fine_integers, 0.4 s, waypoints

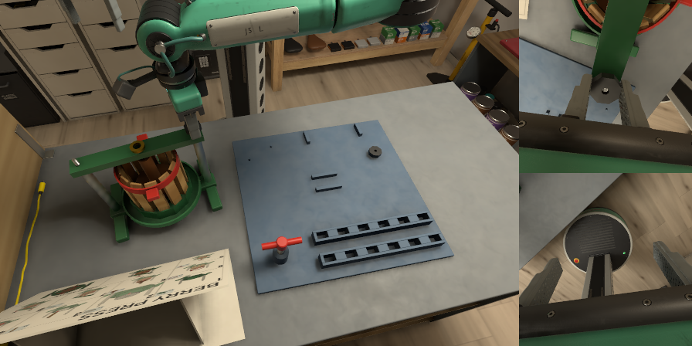R 402 -136 330, 0 0 -100, 0 -100 0, 110. L 560 155 233, 0 0 -100, -74 -68 0, 32. Base. Camera 922 426 684, -53 -18 -83, -30 95 -2
40173,-13579,32998,31409,-6,-38,11000,55975,15532,23339,28759,-12614,-34,3245,0,0,0

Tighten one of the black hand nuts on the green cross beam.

40181,-13551,33014,31408,-7,-21,11000,55794,15525,23354,28785,-12543,-123,4645,11,-2,-2
